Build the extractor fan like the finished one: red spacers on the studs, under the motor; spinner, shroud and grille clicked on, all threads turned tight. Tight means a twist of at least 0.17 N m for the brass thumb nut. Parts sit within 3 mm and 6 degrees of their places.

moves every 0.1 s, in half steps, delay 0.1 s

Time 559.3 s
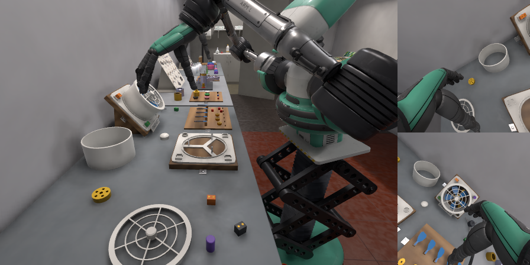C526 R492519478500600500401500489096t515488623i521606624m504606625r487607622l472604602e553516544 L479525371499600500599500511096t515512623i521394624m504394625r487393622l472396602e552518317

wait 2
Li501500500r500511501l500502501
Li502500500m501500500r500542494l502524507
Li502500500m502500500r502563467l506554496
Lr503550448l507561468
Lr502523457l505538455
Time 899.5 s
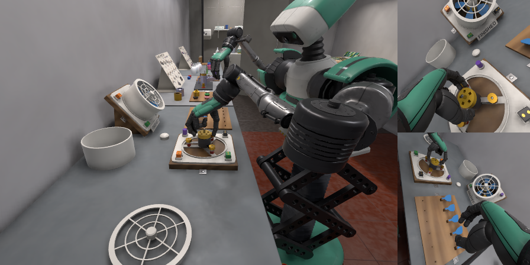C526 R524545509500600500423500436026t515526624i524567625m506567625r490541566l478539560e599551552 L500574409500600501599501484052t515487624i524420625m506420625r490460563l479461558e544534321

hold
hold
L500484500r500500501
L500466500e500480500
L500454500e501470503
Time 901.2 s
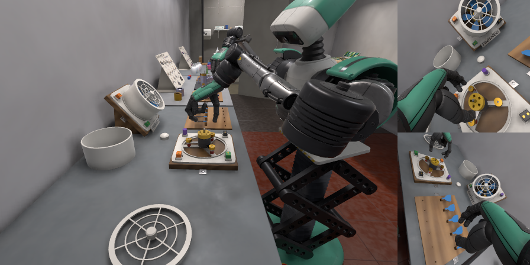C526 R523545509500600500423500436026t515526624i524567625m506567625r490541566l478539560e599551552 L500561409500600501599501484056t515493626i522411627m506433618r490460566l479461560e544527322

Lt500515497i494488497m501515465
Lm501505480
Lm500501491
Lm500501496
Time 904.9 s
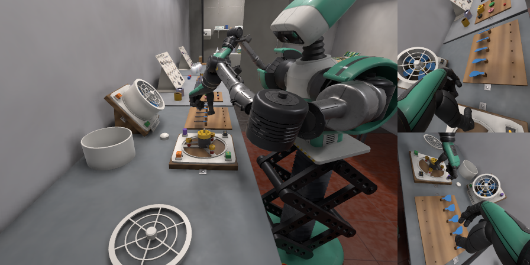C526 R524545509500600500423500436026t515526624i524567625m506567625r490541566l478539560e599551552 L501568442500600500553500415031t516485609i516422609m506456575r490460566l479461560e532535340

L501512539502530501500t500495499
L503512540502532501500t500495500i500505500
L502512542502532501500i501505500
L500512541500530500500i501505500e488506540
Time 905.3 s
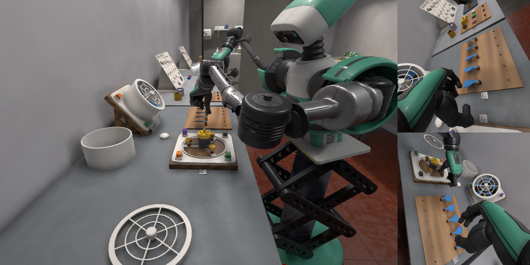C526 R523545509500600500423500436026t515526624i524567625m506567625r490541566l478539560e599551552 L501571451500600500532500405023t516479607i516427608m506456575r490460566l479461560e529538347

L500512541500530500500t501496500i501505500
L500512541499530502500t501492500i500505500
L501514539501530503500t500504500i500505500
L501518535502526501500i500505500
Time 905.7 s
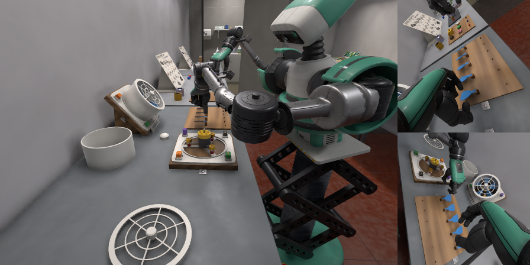C526 R524545509500600500423500436026t515526624i524567625m506567625r490541566l478539560e599550552 L501574460500600500511500401015t517474607i517433608m506456575r490460566l479461560e526540356

L501522529500522500500t500502499i500501499m500500499
L501530518500514500500t501494498i501503498m500500498r500500498l500500498
L501534507t500496500i500502500m500500499r500500499l499500500
L500526500t500496500m500500501
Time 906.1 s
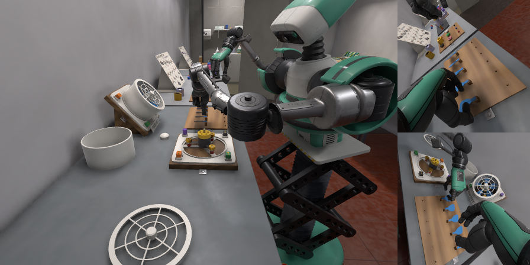C526 R523545509500600500423500436026t515526624i524567625m506567625r490541566l478539560e599550552 L502579466500600500495500400014t517476606i518437607m506456574r490460566l479461559e526543364

Lt500496501i500501501m500500501r500500501l500500501
Lt500495500
Lt500496500
L500502500t500498499i500503499
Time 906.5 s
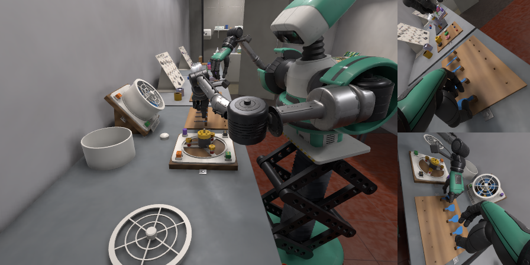C526 R523545509500600500423500436026t515526624i524567625m506567625r490541566l478539560e599551552 L502582466500600500494500400008t517470607i518438608m506457574r490460566l478461560e526545364

L500514500t501499500i500501500
L502528501t500499499i500502499
L502534501500498500500t500499500i500499500
L502530501e502506496
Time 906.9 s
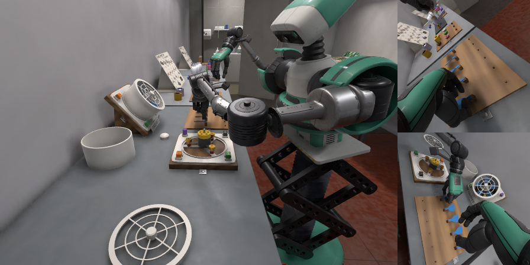C526 R524545509500600500423500436026t515526624i524567625m506567625r490541566l478539560e599551552 L502585466500600500494500400005t518468606i518440608m506457574r490460566l479461560e526547364

L501518498e499500497
hold
L500500500
hold
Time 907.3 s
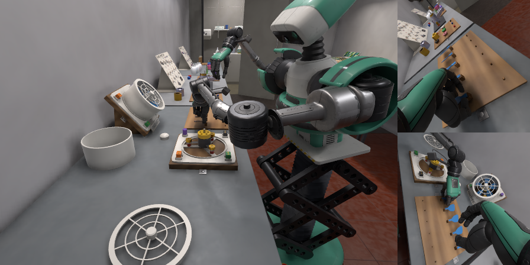C526 R524545509500600500423500436026t515526624i524567625m506567625r490541566l478539560e599551552 L502589466500600500495500400004t517467606i518439608m506456574r490460566l479461560e526548363

Lt500498500i500502500
Lt500496500i500505500
Lt500496500
Li500505500
Lt500502500i500505500
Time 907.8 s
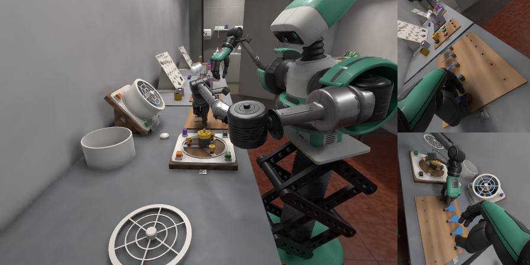C526 R524545509500600500423500436026t515526624i524567625m506567625r490541566l478539560e599551552 L502589466500600500495500400000t517464606i518443608m506456574r490460566l479461560e526548363

Lt500503500i501505500
Lt500501500i500501500
Lt501497499i501502498m500500499r500500498l500500498
Lt501496498i501502497m500500497r500500497l501500497
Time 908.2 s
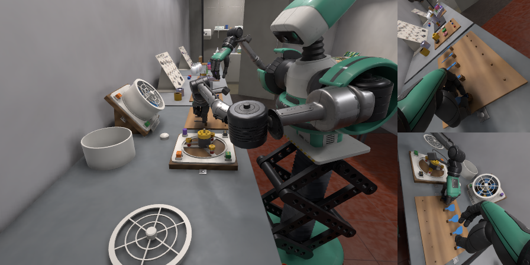C526 R524545509500600500423500436026t515526624i524567625m506567625r490541566l478539560e599551552 L502589466500600500495500400000t517466606i519446608m506457574r490460566l479461560e526548363

Lt501496499i501504498r500500497
Lt500496499m500500497r500500497l501499497
Lm500500497r500500497
Lm500500497r500500497l500500498
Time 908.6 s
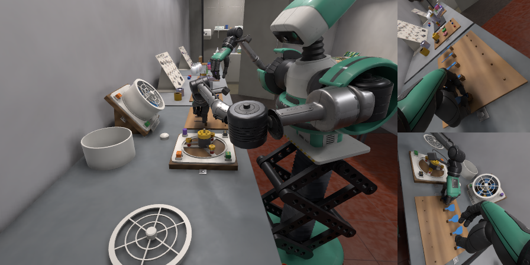C526 R523545509500600500423500436026t515526624i524567625m506567625r490541566l478539560e599551552 L502589466500600500495500400000t518464606i519446608m506456571r490460563l479461557e526548363

Lm500500497r500500497l500500498
Lm500500497r500499498l500500498
hold
Lm500499498r499499499l500499499
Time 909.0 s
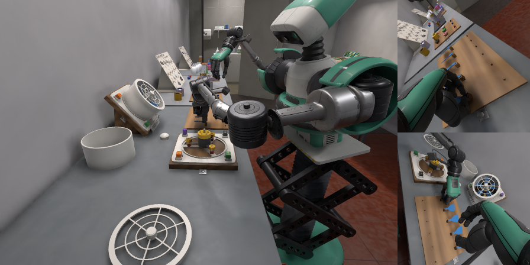C526 R523545509500600500423500436026t515526624i524567625m506567625r490541566l478539560e599551552 L502589466500600500495500400000t518464606i519446608m506456567r491460559l479460553e526548363

hold
hold
Lm500500499r500499499
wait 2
L500498500
L500496500
L500494500
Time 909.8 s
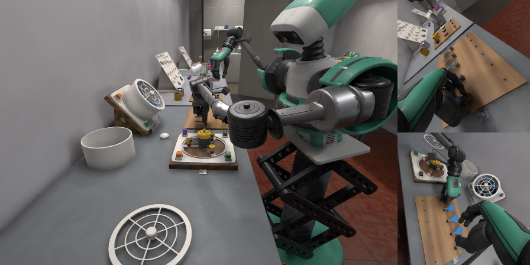C526 R523545509500600500423500436026t515526624i524567625m506567625r490541566l478539560e599551552 L502589466500600500495500400000t518464606i519446608m506456564r490458558l478459553e526548363

L500490500
L500486500
L500484500
L500484500
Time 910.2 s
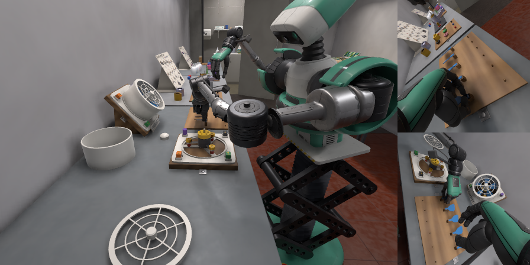C526 R524545509500600500423500436026t515526624i524567625m506567625r490541566l478539560e599551552 L502587466500600500495500400000t517464607i519446608m506456564r490458558l478459553e526547363

L500482500
L501480498
L501480498
L500482500
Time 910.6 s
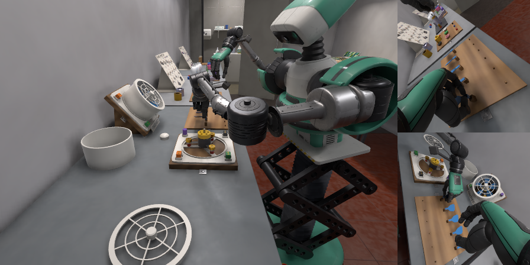C526 R523545509500600500423500436026t515526624i524567625m506567625r490541566l478539560e599551552 L502583466500600500495500400000t517464607i519446608m506456564r490458558l478459553e526545363

L499484502
L500490500
hold
hold
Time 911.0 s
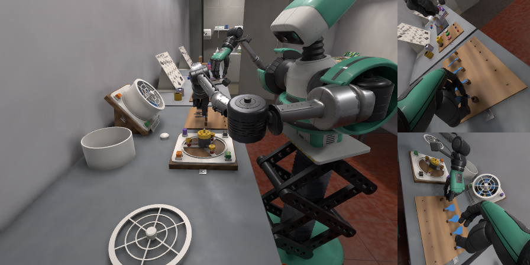C526 R524545509500600500423500436026t515526624i524567625m506567625r490541566l478539560e599551552 L502580466500600500495500400000t517464607i519446608m506456564r490458558l478459553e526544363

L500500500
L501498498
L500484485500504500500
L495472465500506500500
L492468436500512500500
L490474409500516500500e513496436
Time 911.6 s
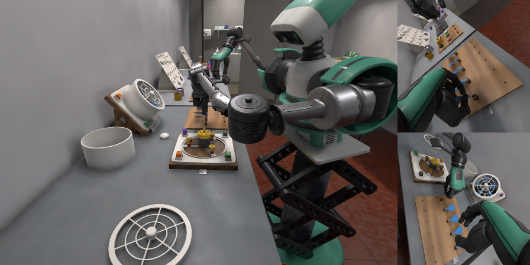C526 R523545509500600500423500436026t515526624i524567625m506567625r490541566l478539560e599551552 L501577462500600500493500400000t517464607i519446608m506456564r490458558l478459553e526543361

L488478393498518499500e519496428
L487476389498520499500t502496497l500500499e522498431
L489476390498520499500e522500436
L487476391500520500500e525500439
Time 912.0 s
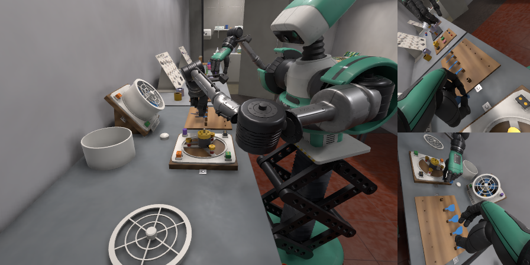C526 R524545509500600500423500436026t515526624i524567625m506567625r490541566l478539560e599550552 L499572442499600500481500402000t517464607i519446608m506456564r490458558l478459552e529543347

L487478391500520500500e525498445
L489478396498520499500e527496450
L492492414498516499500e522500463
L493506439498512499500e517504475
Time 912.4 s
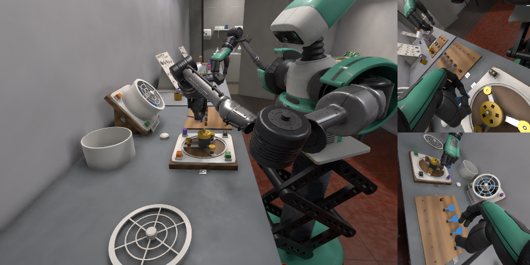C526 R523545509500600500423500436026t515526624i524567625m506567625r490541566l478539560e599551552 L497567420499600500468500405000t519464606i519446608m506456564r490458557l478459552e535543335

L495522465e511508485
L498526488
L501520498
L500508500
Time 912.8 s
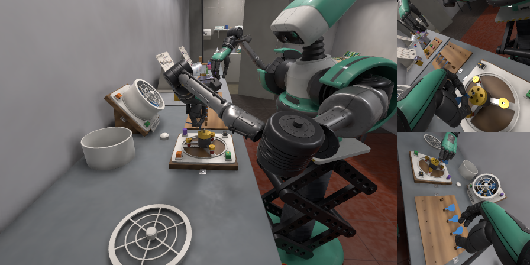C526 R524545509500600500423500436026t515526624i524567625m506567625r490541566l478539560e599551552 L496570411499600500463499407000t519464606i519446608m506456564r490458557l478459552e537544331

hold
hold
L499502502503502497500
L498504504506502496500
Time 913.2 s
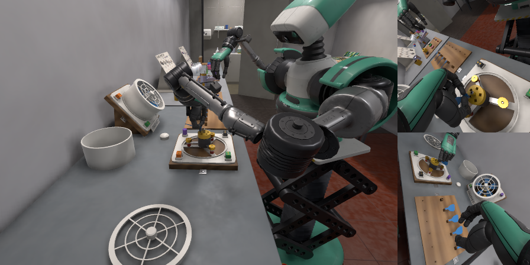C526 R524545509500600500423500436026t515526624i524567625m506567625r490541566l478539560e599551552 L496572411499600500462499407000t519464606i519446608m506456564r490458557l478459552e537545331

hold
L502502501
hold
hold
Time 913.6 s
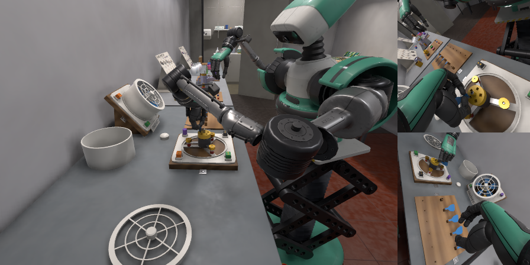C526 R523545509500600500423500436026t515526624i524567625m506567625r490541566l478539560e599551552 L496572412501600502462502408000t519464606i519446608m506456564r490458557l478459552e537546331

L500500500502500501500
L503502499
L503502499502500501500
hold
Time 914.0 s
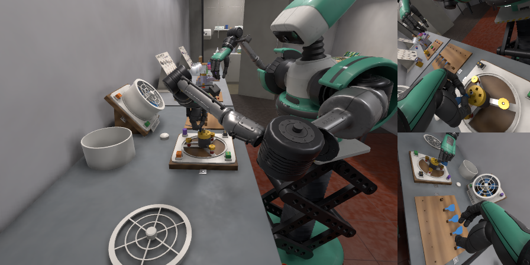C526 R523545509500600500423500436026t515526624i524567625m506567625r490541566l478539560e599551552 L496573412501600503462503408000t519464606i519446608m506456564r490458557l478459552e538546331

hold
Lt500496498
L500500500
L500504500
